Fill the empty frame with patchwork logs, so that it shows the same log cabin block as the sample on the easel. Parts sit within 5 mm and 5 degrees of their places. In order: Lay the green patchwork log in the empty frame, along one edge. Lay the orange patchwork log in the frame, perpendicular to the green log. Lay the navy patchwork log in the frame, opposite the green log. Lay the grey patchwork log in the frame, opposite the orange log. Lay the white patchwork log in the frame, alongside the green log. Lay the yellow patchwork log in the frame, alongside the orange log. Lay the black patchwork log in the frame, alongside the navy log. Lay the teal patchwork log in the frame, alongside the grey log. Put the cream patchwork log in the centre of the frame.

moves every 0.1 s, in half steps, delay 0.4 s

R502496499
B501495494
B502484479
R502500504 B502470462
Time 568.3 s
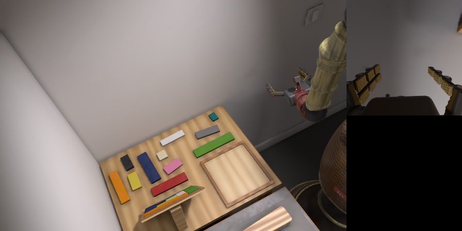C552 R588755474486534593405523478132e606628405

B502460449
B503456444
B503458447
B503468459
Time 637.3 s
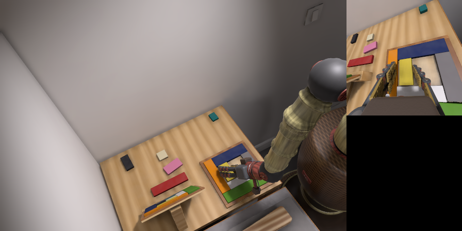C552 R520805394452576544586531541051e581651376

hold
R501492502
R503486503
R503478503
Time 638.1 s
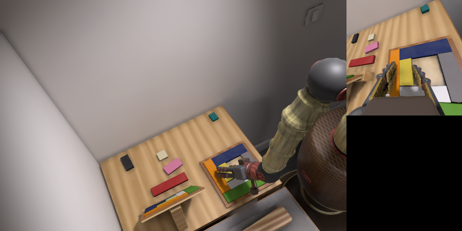C552 R518803394452576544586531541051e581651376

R416490543514490489500
R401490550514488486500
R390488555514488486500
R382488556513488487500
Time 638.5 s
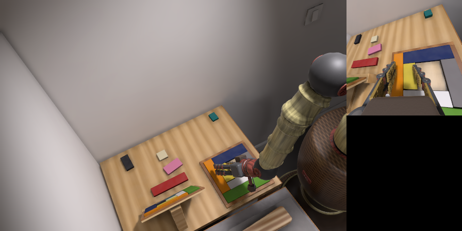C552 R514800396453576544586528544051e580649378

R381490551511488488500
R379492545508492491500
R377494537508496494500
R375494528510500497500
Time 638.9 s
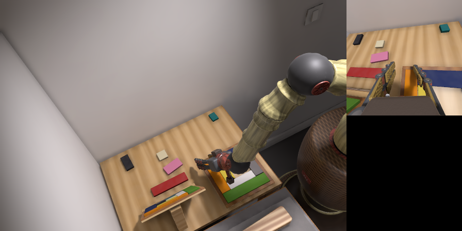C552 R492799406458576549584513553055e569653384

R375496518511504501500
R376496507512506505500
R377496498512508508500
R377498493510510512500
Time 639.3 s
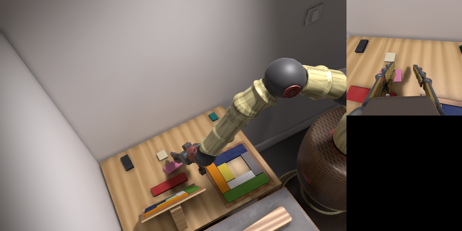C552 R465798416461577551582502558055e556662389

R380500490508508516500
R390504487507506521500
R403504487503504523500
R425504487502500522500
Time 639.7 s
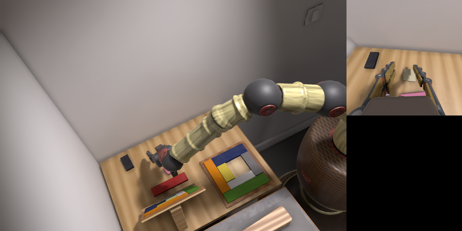C552 R437798419464572560584498554055e543681388

R443502487501498520500
R464500491500498516500
R481498492500498510500
R493496495
